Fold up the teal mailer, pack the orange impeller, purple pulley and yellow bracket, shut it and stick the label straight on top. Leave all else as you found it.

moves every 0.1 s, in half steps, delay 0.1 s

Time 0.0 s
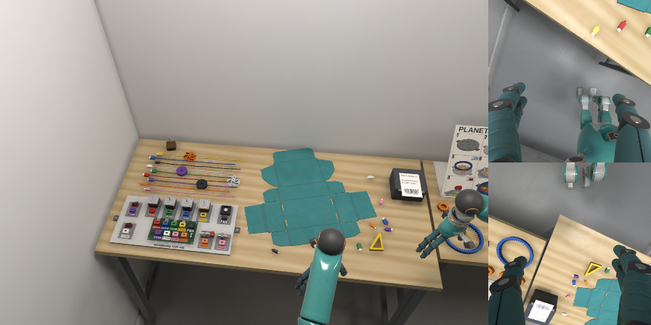C549 R644798418500600500406500466126t500425646i512574647m488574647e707775402 L542798390501600501594499533126t500575645i512426647m488426647e528774326

hold
R500496500 L500496500
R500488500e502484493 L502488499e502490499
R500476497e503470490 L502476499e503478498
R500466497e501464492 L500466497e503468498
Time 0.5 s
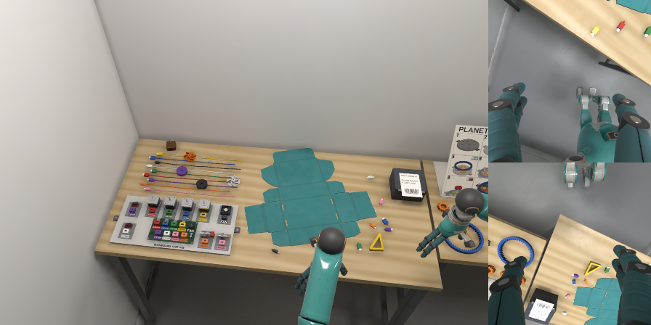C549 R644795418500600500406500466126t500425646i512574647m488574647e707771401 L543795390501600501594499533126t500575645i512426647m488426647e529772326

R502460499e500460493 L500460497e505462496
R500452500e497456490 L500452500e509456498
R500448500e494456489 L500446500e512454499
R500452500503500500500e497458492 L500452500501500502500e509456498
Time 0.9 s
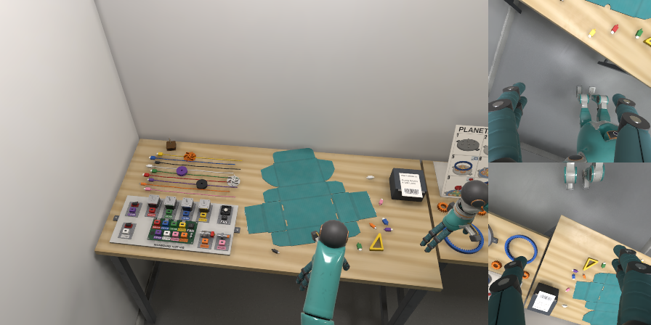C549 R644786418500600500406500466126t500425646i512574647m488574647e706764399 L543786389501600501594499533126t500575645i512426647m488426647e530765325

R500454500e498458491 L500456500e506458498
R500460500e500458493 L500460500e504460499
R500458500e498456491 L500456500e506458498
R500454500e497456492 L500454500e508456497
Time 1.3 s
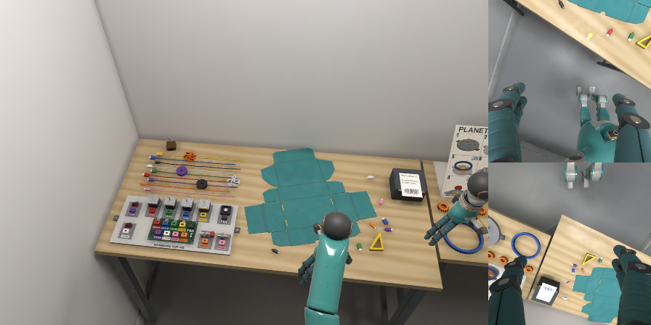C549 R644775418500600501406500466126t500425646i512574647m488574647e705752397 L543774389500600501594500533126t500575645i512426647m488426647e532753325

R499454498e497456492 L500454500e508456497
R499456498e498456491 L500456500e506456498
R500456500e498456491 L500456500502500499500e505458496
R502458499e501458492 L502458499e502460496
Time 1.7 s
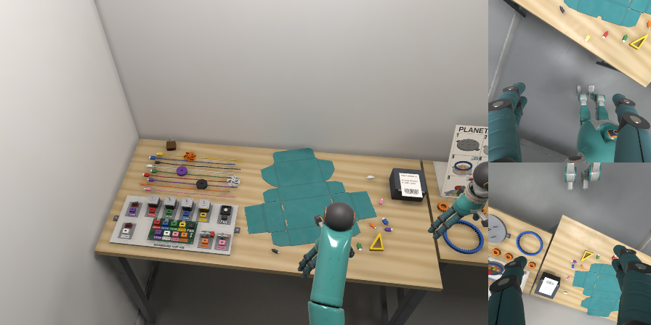C549 R644764417500600501406500466126t500425646i512574647m488574647e705742395 L543764389500600502594499533126t500575645i512426647m488426647e534743324

R502456499e500456490 L502456499e505458496
R500456500e500454490 L502456499e508456497
R499454498e497456490 L502454499e509454496
R499456498501500502500e499456488 L499456498e509454496
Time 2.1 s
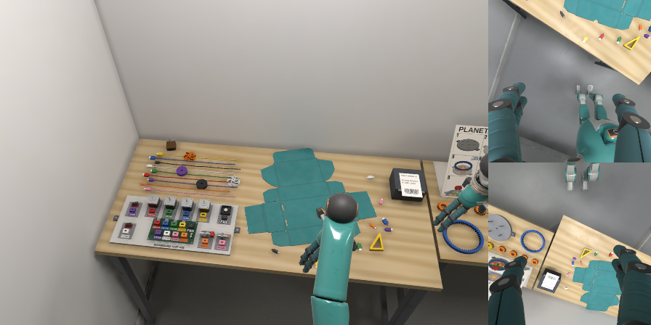C549 R644754417500600501406500466126t500425646i512574647m488574647e704733393 L543754389500600502594499533126t500575645i512426647m488426647e535733324

R500458500e499458488 L500458500e509458496
R501462502e495458486 L501460502e512460499
R500466503e494460485 L500466503e512464499
R498478504499500498500e494466485 L498480504e512468499
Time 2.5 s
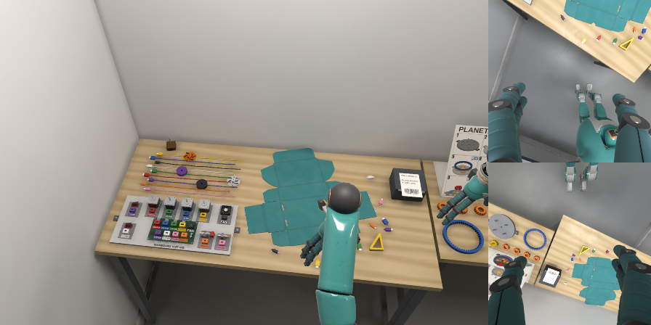C549 R644746417500600501406500466126t500425646i512574647m488574647e704725391 L543746389500600502594499533126t500575645i512426647m488426647e537726323

R498490504e493476488 L496492505497500500500e511478502
R498502507497500500500e495492496 L498504507e508490504
R499508506 Le500504503
hold
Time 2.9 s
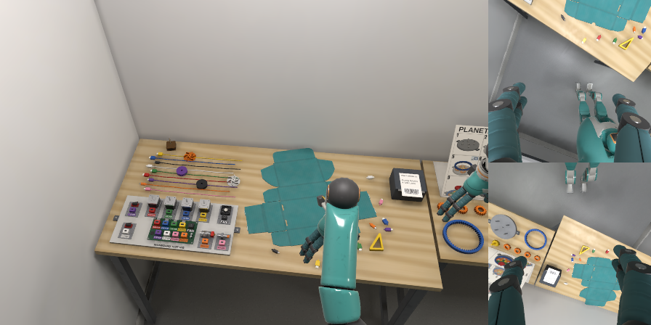C549 R643746419500600499406500467126t500425646i512574647m488574647e702721389 L542746390501600500594499533126t500575645i512426647m488426647e539721324

hold
L500492497
hold
B502502499
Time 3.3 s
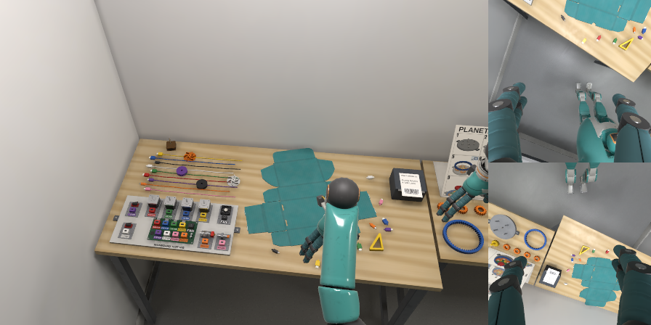C549 R644745418500600500406500467126t500425646i512574647m488574647e702721389 L542745390501600501594499533126t500575645i512426647m488426647e539722324

B507506498
B513510496
B518515493
B523519491
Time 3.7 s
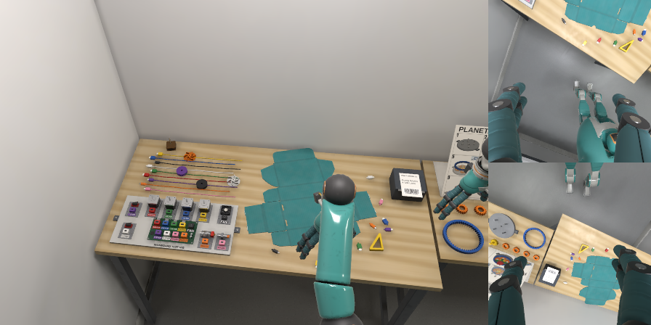C549 R640745421500600500405500468126t500425646i512574647m488574647e698721391 L538745395500600501595499532126t500575645i512426647m488426647e534721329

B528523490
R498498501 B533526488
B537529487
B540532486
